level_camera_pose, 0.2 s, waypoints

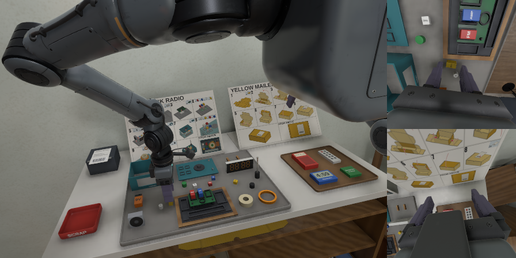R 420 343 909, -8 91 41, 98 0 18, 94. L -132 501 591, 0 100 0, 5 0 -100, 42. Base. Camera 557, -4 42 91, 99 10 0
R605586477492591541598500518094 L467625398500600500505500400042 B500500500

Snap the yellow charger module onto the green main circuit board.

L467629398500600500503500400042
